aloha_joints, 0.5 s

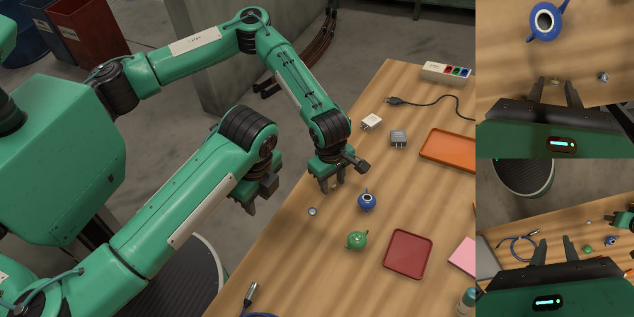R joints 101 1 -85 75 -73 98 -94, 557 116 227, -13 3 -99, 19 98 1, 34. L joints 93 54 -105 93 90 -77 9, 621 354 14, 1 1 -100, -50 -86 -1, 43. Torso joints 541. Camera 840 -212 829, -46 50 -73, 85 48 -20
[1.623, 0.941, -1.840, 1.627, 1.573, -1.338, 0.155, 0.39, 1.766, 0.024, -1.480, 1.308, -1.278, 1.712, -1.634, 0.31, 0.541]

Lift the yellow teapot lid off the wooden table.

[1.621, 0.942, -1.839, 1.626, 1.574, -1.338, 0.153, 0.15, 1.766, 0.024, -1.480, 1.307, -1.278, 1.713, -1.634, 0.31, 0.541]
